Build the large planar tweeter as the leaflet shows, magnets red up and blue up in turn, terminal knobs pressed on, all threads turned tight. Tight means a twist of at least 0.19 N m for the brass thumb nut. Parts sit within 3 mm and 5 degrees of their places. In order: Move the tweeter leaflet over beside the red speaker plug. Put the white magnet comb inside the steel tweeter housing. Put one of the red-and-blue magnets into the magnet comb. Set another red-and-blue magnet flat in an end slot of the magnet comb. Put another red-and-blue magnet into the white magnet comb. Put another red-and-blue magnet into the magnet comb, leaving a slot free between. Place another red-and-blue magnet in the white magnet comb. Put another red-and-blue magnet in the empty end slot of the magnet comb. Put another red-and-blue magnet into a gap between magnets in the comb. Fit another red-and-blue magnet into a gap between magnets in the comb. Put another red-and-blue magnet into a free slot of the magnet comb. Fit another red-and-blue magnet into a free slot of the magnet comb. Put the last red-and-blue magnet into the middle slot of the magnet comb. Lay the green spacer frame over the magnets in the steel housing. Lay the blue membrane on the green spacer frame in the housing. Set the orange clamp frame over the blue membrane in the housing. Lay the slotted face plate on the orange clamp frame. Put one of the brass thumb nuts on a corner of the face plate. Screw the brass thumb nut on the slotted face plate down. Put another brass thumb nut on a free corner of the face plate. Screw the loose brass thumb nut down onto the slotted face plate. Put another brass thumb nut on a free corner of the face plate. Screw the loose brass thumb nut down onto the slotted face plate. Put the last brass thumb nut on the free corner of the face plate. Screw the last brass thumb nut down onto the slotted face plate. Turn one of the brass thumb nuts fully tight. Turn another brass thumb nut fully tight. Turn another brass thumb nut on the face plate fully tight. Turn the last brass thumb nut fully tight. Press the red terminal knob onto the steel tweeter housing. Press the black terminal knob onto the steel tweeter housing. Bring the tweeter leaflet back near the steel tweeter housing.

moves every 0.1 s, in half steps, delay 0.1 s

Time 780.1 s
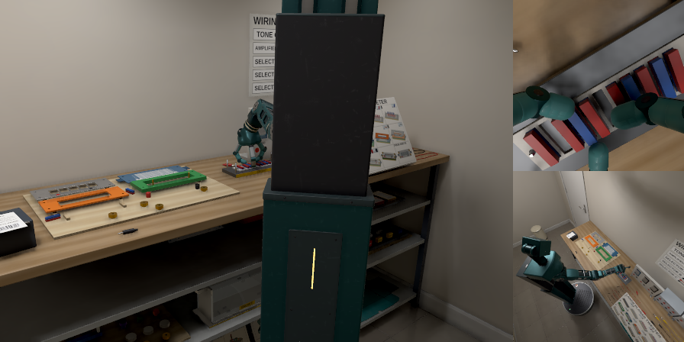C517 R500619663511599509592493461040t500468638i518511632m473516637e526568588

Rt500498501i509505505m498501502
Rt500499500i509505506
hold
hold
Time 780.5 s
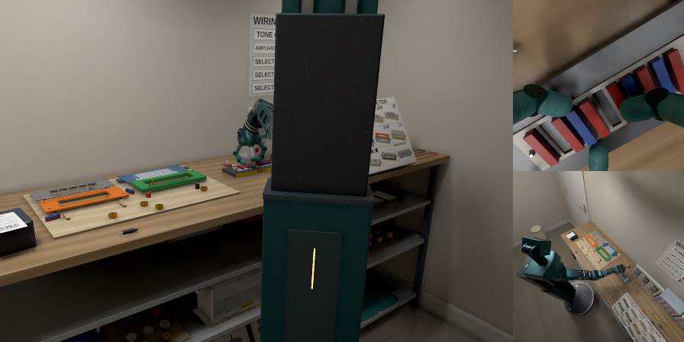C517 R500619663511599509592493461050t500466639i527516638m471517639e526568588

hold
R500492500
R500484500
hold
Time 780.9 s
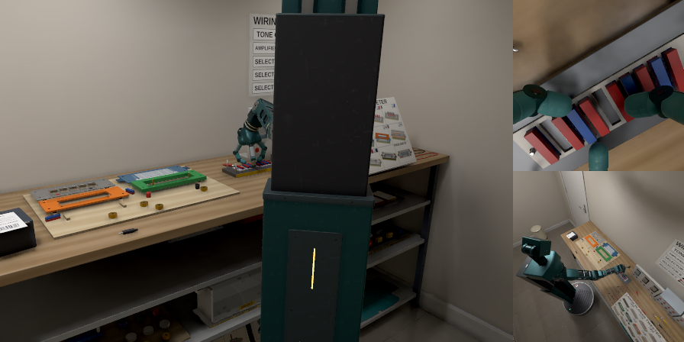C517 R500617663511599509592493461051t500466639i529517639m471517639e526568588

R500496500
hold
hold
R500470500
R506440500499504502500
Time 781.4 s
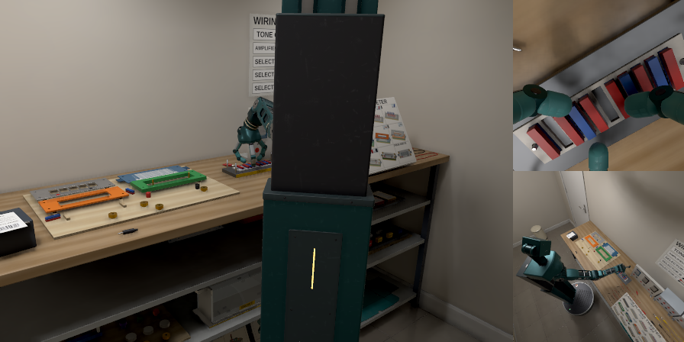C517 R500616663511599509592493461051t500466639i529517639m471517639e526568588

R527418499494520508500
R553416496487538514500
R582440496480560518500
R600476494472572520500
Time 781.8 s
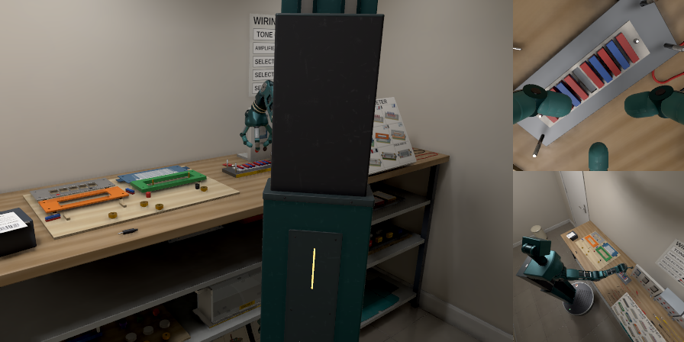C517 R510598662503600499578497438051t500466639i529517639m471517639e532565592

R588494495473564516500
R562498498480546510500
R529500498490524503500
R508500498496508501500
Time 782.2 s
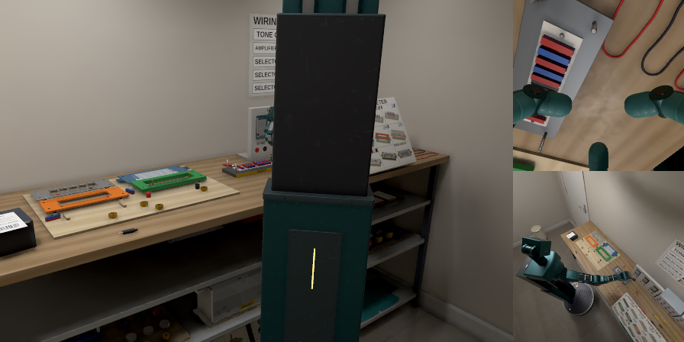C517 R524597661491598485552492415051t500466639i529517639m471517639e541563593

hold
hold
hold
B499500505
